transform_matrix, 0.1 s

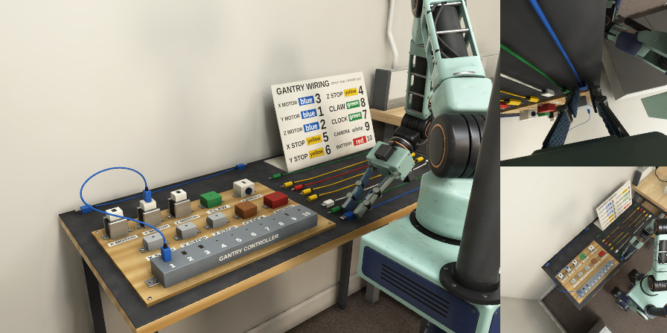R 320 -81 28, -2 79 -61, -100 -2 0, 24. Base. Camera -309 676 514, 76 -53 -37, -58 -82 -1
matrix: 0.014 -1.000 -0.015 0.320 -0.614 -0.020 0.789 -0.081 -0.789 -0.001 -0.614 0.028; gripper: 0.024
base: 0.000 0.000 0.000

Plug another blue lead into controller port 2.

matrix: 0.015 -1.000 -0.016 0.320 -0.615 -0.022 0.788 -0.079 -0.788 -0.002 -0.616 0.022
